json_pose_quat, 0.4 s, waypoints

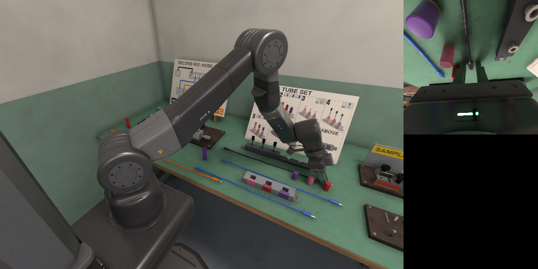R 525 -501 15, -2 -48 -88, 100 -4 0, 22. Base. Camera -140 -344 562, 72 43 -54, 50 -87 -2
{"arm": {"position": [0.525, -0.501, 0.015], "rotation": [0.172, 0.699, 0.671, -0.179], "gripper": 0.022}, "base": [0.000, 0.000, 0.000]}

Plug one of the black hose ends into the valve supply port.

{"arm": {"position": [0.525, -0.501, 0.016], "gripper": 0.000}, "base": [0.001, 0.000, -0.001]}
